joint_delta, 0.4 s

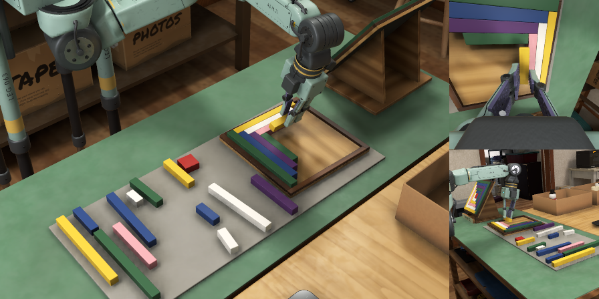R joints -75 108 91 85 -110 -106 81, 647 289 873, -26 1 -97, -96 4 26, 17. Torso joints 569. Base. Camera 1419 -580 1769, -57 50 -66, 66 75 0

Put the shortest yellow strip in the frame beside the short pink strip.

R501491504505510506500494 B500500500
